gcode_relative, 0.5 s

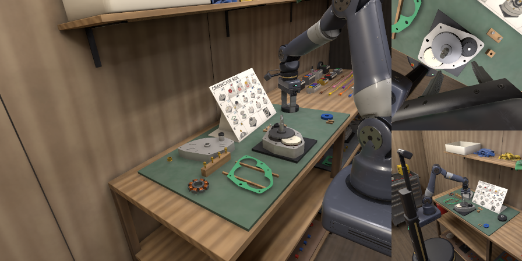R 438 -233 188, 0 0 -100, 75 -67 0, 71. Base. Camera -8 766 581, 66 -64 -40, -73 -67 -13

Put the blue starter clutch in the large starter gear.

G91 G1 X-18.4 Y-130.0 Z-30.1 A0.0 B0.2 C-16.3 S78.4
